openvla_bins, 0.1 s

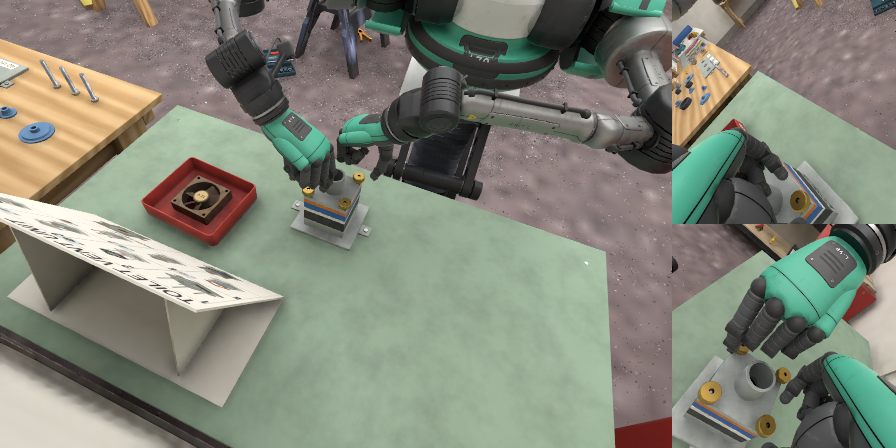R -48 -77 635, -7 60 80, 91 37 -20, 26, tips 15 18 124, 15 75 125, 6 44 74, -10 40 66, -22 40 59. L 47 -106 664, -7 60 79, 78 53 -33, 25, tips 15 -19 124, 15 -75 125, 7 -43 74, -10 -40 66, -22 -39 59. Camera 1421, 7 -60 -80

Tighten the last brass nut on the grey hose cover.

128 131 132 128 128 128 58 128 131 128 128 125 128 128 128 128 128 128 128 128 128 128 128 131 132 128 128 128 57 127 125 128 128 131 128 128 128 128 128 128 128 128 128 128
